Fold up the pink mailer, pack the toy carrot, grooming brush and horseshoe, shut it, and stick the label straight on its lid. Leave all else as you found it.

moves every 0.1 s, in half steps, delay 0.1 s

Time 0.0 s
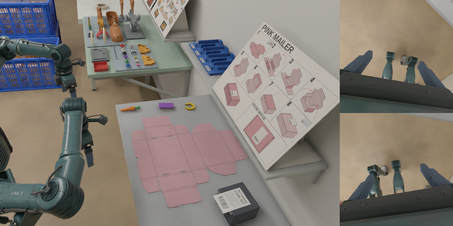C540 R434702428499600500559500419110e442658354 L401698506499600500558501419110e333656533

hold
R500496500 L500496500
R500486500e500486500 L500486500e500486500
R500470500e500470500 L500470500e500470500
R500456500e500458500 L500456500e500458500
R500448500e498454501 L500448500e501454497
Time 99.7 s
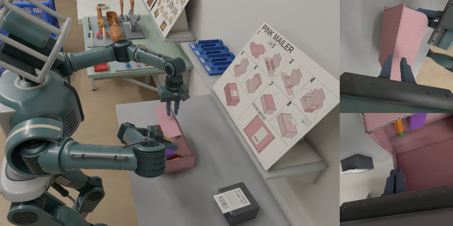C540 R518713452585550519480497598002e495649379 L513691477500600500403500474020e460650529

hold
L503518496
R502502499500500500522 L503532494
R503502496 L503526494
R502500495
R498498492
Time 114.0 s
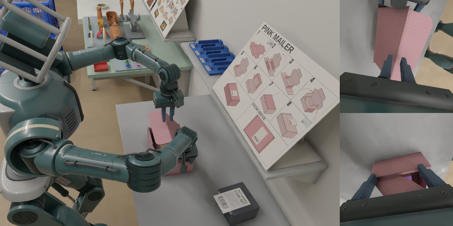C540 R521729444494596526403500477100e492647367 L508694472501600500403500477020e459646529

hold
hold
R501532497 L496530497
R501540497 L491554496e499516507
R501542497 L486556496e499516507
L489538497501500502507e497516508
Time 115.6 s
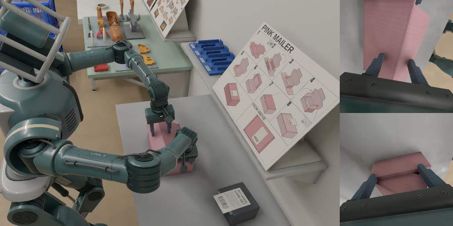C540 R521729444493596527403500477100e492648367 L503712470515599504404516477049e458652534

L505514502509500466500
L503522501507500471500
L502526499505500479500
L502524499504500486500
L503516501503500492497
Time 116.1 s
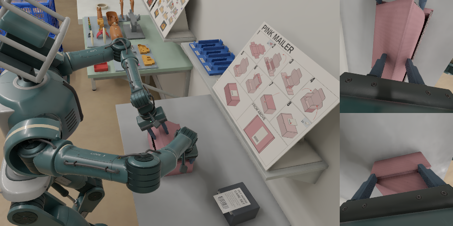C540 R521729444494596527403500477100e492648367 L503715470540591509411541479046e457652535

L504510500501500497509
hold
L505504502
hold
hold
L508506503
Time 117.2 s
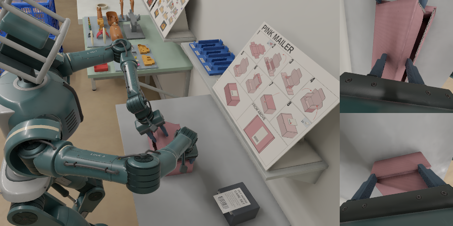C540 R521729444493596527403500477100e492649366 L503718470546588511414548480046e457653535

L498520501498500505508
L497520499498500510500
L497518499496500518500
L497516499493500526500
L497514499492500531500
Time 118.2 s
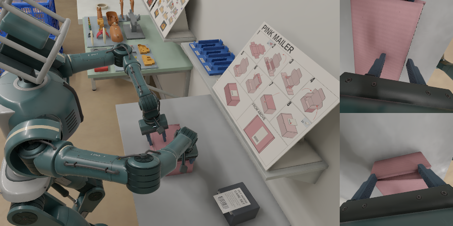C540 R521729444494596527403500477100e492648366 L500725469517599504404517477051e458658534

L502516499495500521500
L503518501495500516500
L503522501
L503526501e501506497
L503522501
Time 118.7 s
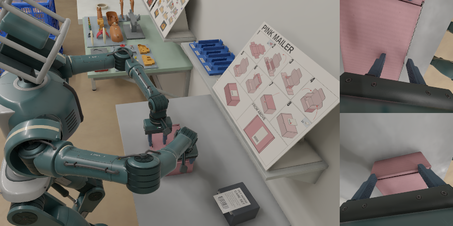C540 R521729444494596527403500477100e492648367 L499727469501600500403501477050e459662532

L503516501501500502500
hold
hold
R501520497 L503510501
R501498493496500497460 L504498503499502503484
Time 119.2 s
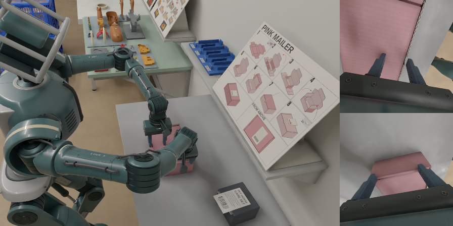C540 R521729444494596527403500477100e492648367 L499728469502600500403502477050e459661532

R503466467496500488460 L508464511501514502500
R505436436499502476460 L512432523503528501500
R508436408502502461460 L518438534505546497500
R513462391504500451463 L522470543507558496500
R534484392502500444500e428518384 L526490550509564495500e492484520
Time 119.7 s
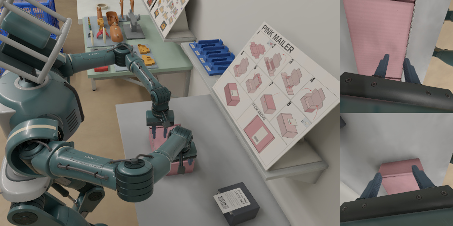C540 R522719432509596526404515478068e485641353 L502718473502600502400502496034e458656534

R553494400502502440500e430550397 L526492550509566495500
R572502408502502436500e437558418 L526492550507568496500
R582506414502502436500 L526494550507566496500
R580508420503502437500 L525494548506564495500
R575506422503502442500 L523496544506562495500
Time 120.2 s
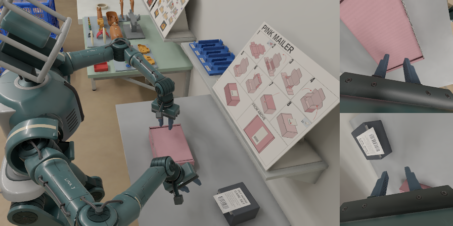C540 R536717406557577528425563479040e467651329 L509716486507600505415503553034e455653539

R549504447501500459500e467542476 L525494543509562495500e492502515
R522502477e485524490 L526494545509564495500e485494519
L525494548509566495500e485492519
L525494548506564495500
L517494532505544497500
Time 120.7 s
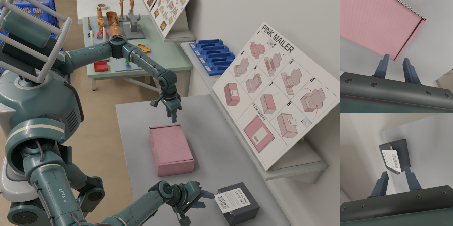C540 R546719395577557529447582480040e460659323 L515714498514599505458501591034e451653545

L507498512502520499500
L501500502
hold
hold
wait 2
L497500499
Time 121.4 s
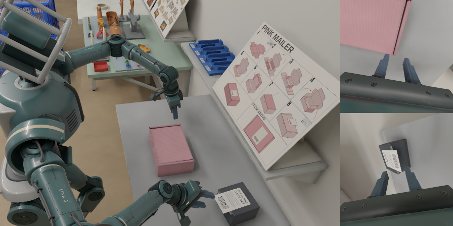C540 R546719395577557529446582480040e461659323 L518713502517599504477500597034e450653547

hold
hold
hold
R524518508500498500500
R550536514500496500500
R562546519
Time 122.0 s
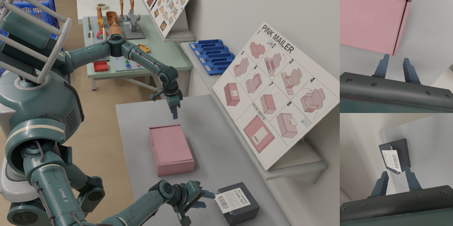C540 R547720396577557529447582479040e462659324 L517713502517599504477500597034e450653547

R558544519500498500490
R540530515
R523516509500500500473
R511500503
R506490503
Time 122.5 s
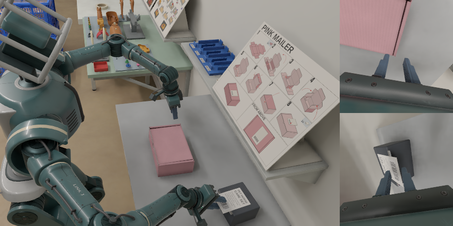C540 R560729400576557531447582479022e472663333 L517713502517599504477500597034e450653547

R505488502
hold
hold
R500500500500500500488
hold
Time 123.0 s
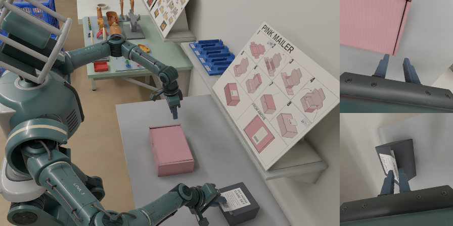C540 R560727400576557531447582479012e473662333 L517713502517599504477500597034e450653547

hold
L500500500
hold
R500500500
R503488501
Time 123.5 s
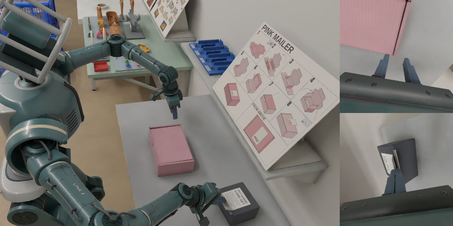C540 R561726400577556531448583479000e473662333 L517713502517599504477500597034e450653547

R512468505
R518452509
R518444509
R505440506
R483434516500502500500
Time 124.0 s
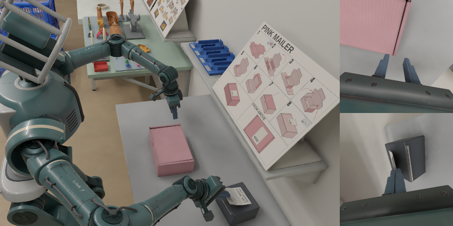C540 R564716402576557531447582479000e473656333 L517713502516599504477500597034e450653547

R462436531
R445456554500504500500
R438482571500506500500
R432496581500508500500
R432498581500508500500
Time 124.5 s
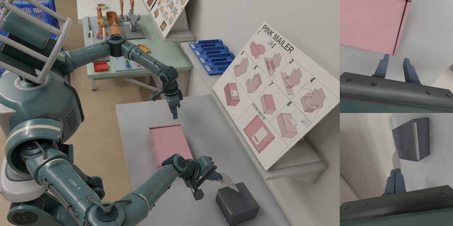C540 R554705412577558528446582480000e473654334 L517713502517599504477500597034e450653547

R432500581500506500500e541498553
R432500581500506500500e545498560
R432498581500506500500e547496572
R432498581502506499500
R432500581500506500500
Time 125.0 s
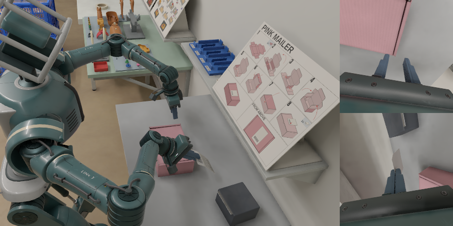C540 R534704436579557523445582484000e487654352 L517713502517599504477500597034e450652547

R432502581500506500500
R433500583500506500500
R437504583500506500500e528506614
R450512590
R462518588500502500500
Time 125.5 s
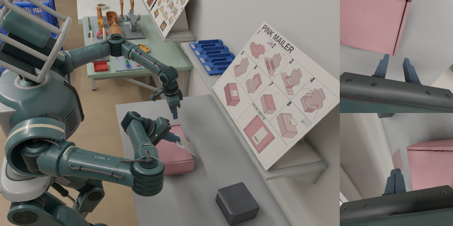C540 R518705455580557519444582487000e495656374 L517713502516599504477500597034e450652547

R479514559
hold
hold
hold
hold
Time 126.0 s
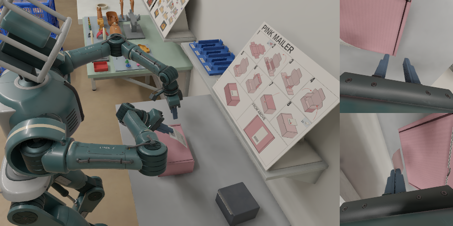C540 R513707467580557518444582487000e496658388 L517713502517599504477500597034e450652547

hold
R502500499
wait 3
R496508502500498500500
R493518504
R493524504500498500500
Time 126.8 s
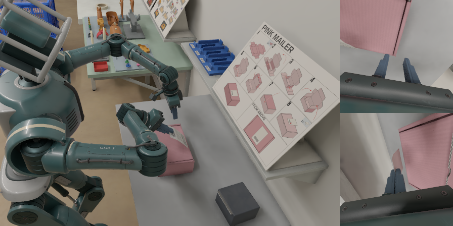C540 R513708467580557519444582487000e496658388 L517713502517599504477500597034e450652547

R494524501 L502500495
R490526498 L507502471
R485528497 L516506444
R481532494 L519508429
R482532496e501500511 L520508426
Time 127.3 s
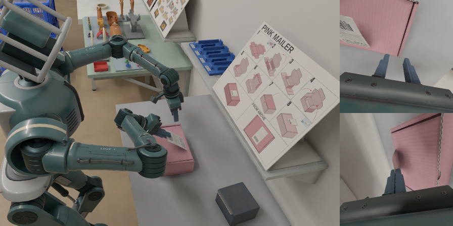C540 R510715467580557520445582487000e496664390 L519714494516599504477500597034e454653540

R483534498e500492521 L519508429
R486534496e500498513 L520510431
R489530497 L518518432
R492526497 L517530437
R495520498 L512546451
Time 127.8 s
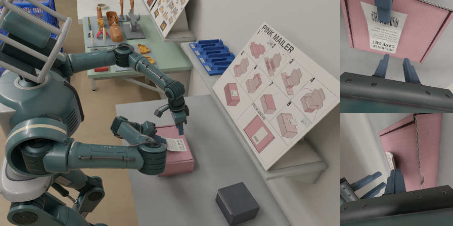C540 R507723466580557520445582487000e496664393 L523717478516599504477500597034e461655528

R497514499 L509556466e511522465
L505550484e504522482
R500502500 L502532495e503514492
L500516500e498506501
Le500504500
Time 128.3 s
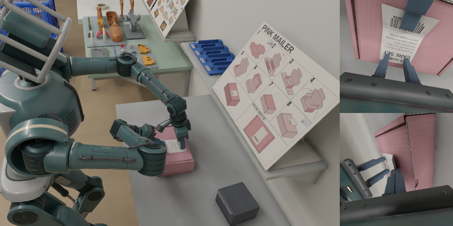C540 R506726466580557519445582487000e495666394 L525727470517599504477500597034e463661520

hold
hold
R503494501501500502520 L500510500
R505488502 L500508500
R496490500e501488502 L500506500
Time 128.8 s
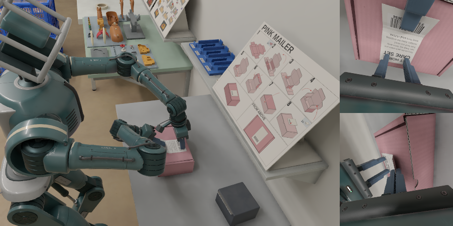C540 R506725466580557519444582487011e496665393 L525727470516599504477500597034e463660520

R480494497e501482511
R452498491e501472527
R437504483500500500480e495470546
R437524483499504498500e491482561
R451544485500508496500e485500571
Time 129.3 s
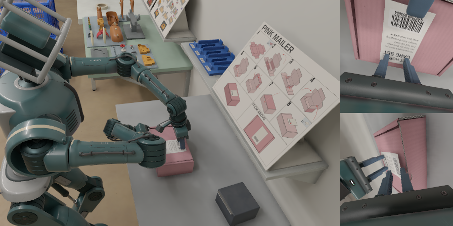C540 R496725464580557520444582487011e495660402 L525727470516599504477500597034e463660519

R482558491500512496500e486514559
R508558498501512497500e488524538 L498506501
R512540501 L490506498
R504514500500502500500 L479508495
L467508493
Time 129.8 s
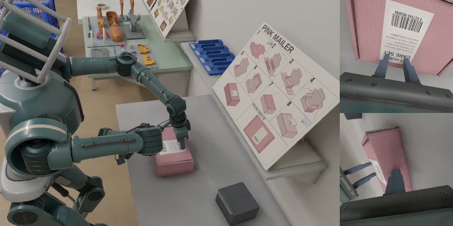C540 R494737462583554514446584491000e493663411 L525727470517599504477500597034e463660520

L456508489
L451510489
L448510487
L448510487
L448510487
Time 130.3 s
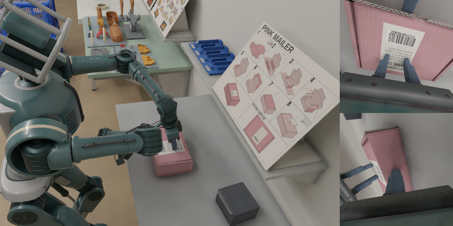C540 R493737462583555513446584491000e493664411 L516727467518598504477500597034e462660525

R505500502 L451510488
R504496498500500500534 L457504491
R493476483498500513500 L473482501
R487454462496498522500 L490454516
R492448441494496528500 L501442536
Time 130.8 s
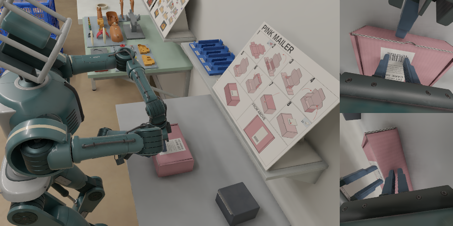C540 R492733460579560513441580490017e494659405 L506725466517598504477500597034e460657530

R506452429494496528500 L500450552e478468543
R517456425494496528500 L499460562e473472548
R519456424493496526500 L499460564e471474547
R519456424493496526500 L497462563
R519456424495496525500 L499458562
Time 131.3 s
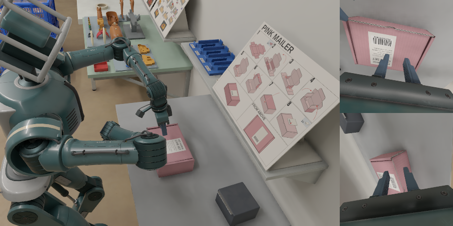C540 R494721441562578512424563484034e493642373 L506713480517598504477500597034e453650541

R519456424495496525500 L499460562
R516458428495496525500 L499464559
R511472456497496515500e458478434 L498478539
R503490485498498505500e485488481
Re500498500
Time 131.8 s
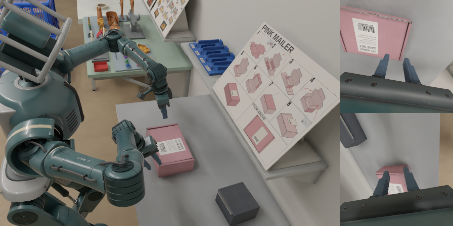C540 R498712426546588512414548480034e482635349 L505705493517599504477500597034e448648549

hold
hold
hold
hold
L502498499
hold
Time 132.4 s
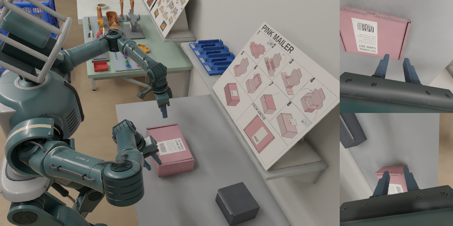C540 R498712425546588511414547480034e482635349 L505705493517599504477500597034e448648549

hold
hold
hold
hold
hold
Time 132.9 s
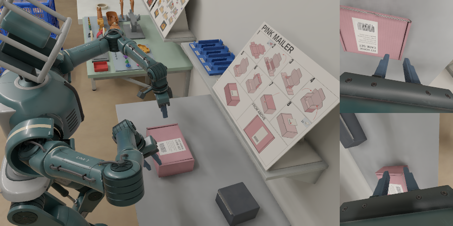C540 R498712425546588511414547480034e482635349 L506704493517599504477500597034e448648548

hold
hold
hold
hold
hold
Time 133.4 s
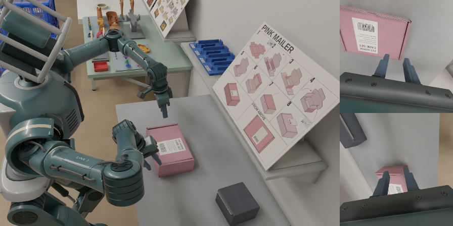C540 R498712425546588511414547480034e482635349 L506704493517599504477500597034e448648548

done
